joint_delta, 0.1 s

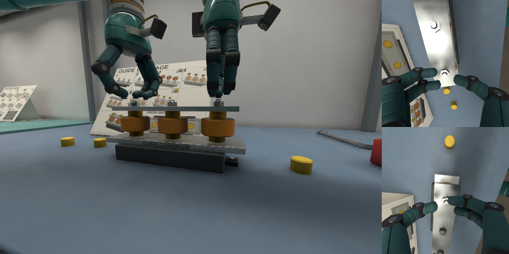R joints 138 39 -82 97 -67 88 80, 426 45 116, 0 -1 -100, -99 -14 0, 22, tips 0 -22 129, 12 13 127, -12 22 131. L joints 113 82 -59 121 -71 100 -126, 424 217 116, 0 -1 -100, -97 25 0, 24, tips 0 23 130, 12 -22 131, -12 -15 128. Torso joints 367. Base. Camera 182 25 99, 95 27 -14, 27 -96 0

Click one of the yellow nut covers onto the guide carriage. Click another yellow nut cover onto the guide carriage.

R511501508489511515493541t500479512i500530517m500522515 L518497511484517523501540t500520512i500476515m500472516 B500500500
